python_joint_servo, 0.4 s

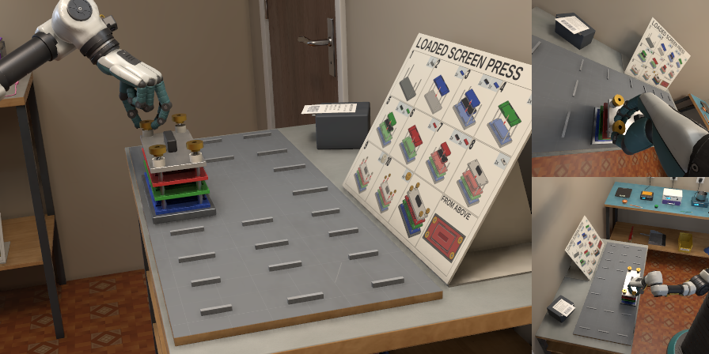R joints 33 -7 79 -37 -89 51, 570 -263 992, 0 0 -100, 56 -83 0, 18, tips 15 32 124, 23 63 124, 7 66 125, -10 40 59, -21 39 54. Torso joints 442. Base. Camera -192 -1424 1327, 64 70 -32, 73 -68 -7
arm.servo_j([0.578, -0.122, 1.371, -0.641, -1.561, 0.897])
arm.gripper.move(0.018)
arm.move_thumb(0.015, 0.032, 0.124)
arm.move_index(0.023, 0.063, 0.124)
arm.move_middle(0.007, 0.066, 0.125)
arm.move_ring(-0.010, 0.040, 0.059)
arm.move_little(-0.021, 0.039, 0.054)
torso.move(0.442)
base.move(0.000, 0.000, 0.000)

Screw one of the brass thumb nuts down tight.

arm.servo_j([0.644, -0.137, 1.239, -0.729, -1.649, 1.152])
arm.gripper.move(0.003)
arm.move_thumb(0.018, 0.060, 0.111)
arm.move_index(0.021, 0.051, 0.120)
arm.move_middle(0.005, 0.050, 0.118)
arm.move_ring(-0.010, 0.041, 0.057)
arm.move_little(-0.021, 0.040, 0.052)
